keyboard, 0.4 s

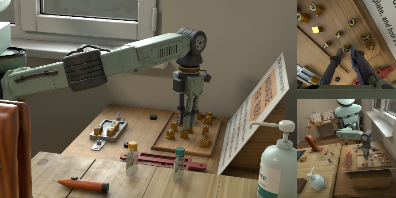R 134 523 1410, 0 100 0, 60 0 -80, 24. Base. Camera 585, 1 31 95, 100 -4 0

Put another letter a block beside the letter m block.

> f7
